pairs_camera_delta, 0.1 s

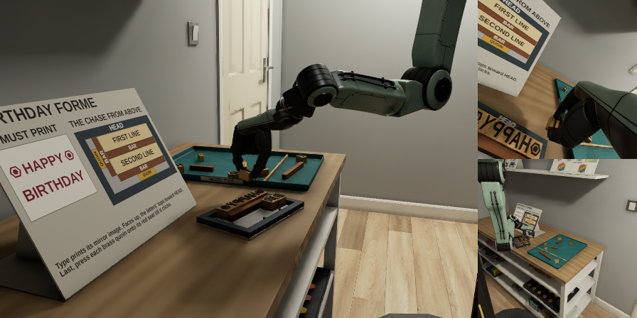R 22 22 1030, -15 92 36, -75 -34 57, 12, tips 20 35 149, 20 79 150, 8 54 76, -13 52 67. Base. Camera 349, 0 -97 -24

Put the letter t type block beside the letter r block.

position x=+16 y=+17 z=-49 rotation rx=+0.5 ry=-2.1 rz=-0.1 grip=-12 thumb thumb_x=+1 thumb_y=+9 thumb_z=-2 index index_x=+2 index_y=-9 index_z=-2 middle middle_x=+0 middle_y=-1 middle_z=+1 ring ring_x=+0 ring_y=+0 ring_z=+0
